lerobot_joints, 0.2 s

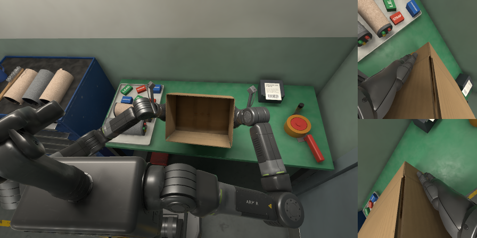R joints -15 59 20 112 82 -69 99, 400 -365 179, 33 86 -39, 36 -50 -79, 31, tips 56 104 74, 27 146 93, 4 154 100, -18 146 96, -40 124 84. L joints 45 0 -60 99 28 -82 149, 423 -198 183, 12 -91 -39, -48 -40 78, 30, tips 55 -104 74, 27 -144 96, 5 -154 101, -18 -146 96, -40 -124 85. Torso joints 334. Base. Camera -99 -290 945, 53 12 -84, 4 -99 -12
{"right_j1.pos": -14.7, "right_j2.pos": 59.4, "right_j3.pos": 20.3, "right_j4.pos": 112.4, "right_j5.pos": 81.7, "right_j6.pos": -69.4, "right_j7.pos": 99.3, "right_grip.pos": 32, "right_thumb_x.pos": 56.0, "right_thumb_y.pos": 104.0, "right_thumb_z.pos": 74.1, "right_index_x.pos": 27.3, "right_index_y.pos": 145.8, "right_index_z.pos": 93.3, "right_middle_x.pos": 3.6, "right_middle_y.pos": 154.5, "right_middle_z.pos": 100.4, "right_ring_x.pos": -18.3, "right_ring_y.pos": 146.0, "right_ring_z.pos": 95.6, "right_little_x.pos": -40.5, "right_little_y.pos": 123.8, "right_little_z.pos": 84.1, "left_j1.pos": 45.2, "left_j2.pos": -0.5, "left_j3.pos": -60.1, "left_j4.pos": 99.4, "left_j5.pos": 28.4, "left_j6.pos": -81.6, "left_j7.pos": 149.2, "left_grip.pos": 31, "left_thumb_x.pos": 55.4, "left_thumb_y.pos": -104.1, "left_thumb_z.pos": 74.2, "left_index_x.pos": 27.5, "left_index_y.pos": -144.2, "left_index_z.pos": 96.1, "left_middle_x.pos": 4.7, "left_middle_y.pos": -154.3, "left_middle_z.pos": 101.1, "left_ring_x.pos": -17.5, "left_ring_y.pos": -146.0, "left_ring_z.pos": 95.9, "left_little_x.pos": -39.6, "left_little_y.pos": -123.7, "left_little_z.pos": 84.6, "t1.pos": 333.8, "forward.pos": 0.0, "left.pos": 0.0, "turn_left.pos": 0.0}

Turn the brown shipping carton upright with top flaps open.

{"right_j1.pos": 0.0, "right_j2.pos": 64.4, "right_j3.pos": 5.6, "right_j4.pos": 105.2, "right_j5.pos": 86.9, "right_j6.pos": -76.8, "right_j7.pos": 104.3, "right_grip.pos": 30, "right_thumb_x.pos": 57.3, "right_thumb_y.pos": 103.0, "right_thumb_z.pos": 75.0, "right_index_x.pos": 26.7, "right_index_y.pos": 144.2, "right_index_z.pos": 95.7, "right_middle_x.pos": 5.0, "right_middle_y.pos": 149.9, "right_middle_z.pos": 106.1, "right_ring_x.pos": -17.1, "right_ring_y.pos": 141.4, "right_ring_z.pos": 101.5, "right_little_x.pos": -39.7, "right_little_y.pos": 120.0, "right_little_z.pos": 87.8, "left_j1.pos": 52.1, "left_j2.pos": -1.4, "left_j3.pos": -60.5, "left_j4.pos": 89.9, "left_j5.pos": 44.5, "left_j6.pos": -81.5, "left_j7.pos": 149.6, "left_grip.pos": 31, "left_thumb_x.pos": 55.8, "left_thumb_y.pos": -102.8, "left_thumb_z.pos": 76.1, "left_index_x.pos": 27.0, "left_index_y.pos": -141.7, "left_index_z.pos": 98.2, "left_middle_x.pos": 4.2, "left_middle_y.pos": -152.0, "left_middle_z.pos": 103.5, "left_ring_x.pos": -17.5, "left_ring_y.pos": -144.9, "left_ring_z.pos": 97.2, "left_little_x.pos": -39.7, "left_little_y.pos": -124.8, "left_little_z.pos": 83.7, "t1.pos": 334.0, "forward.pos": 0.1, "left.pos": 0.1, "turn_left.pos": 0.0}
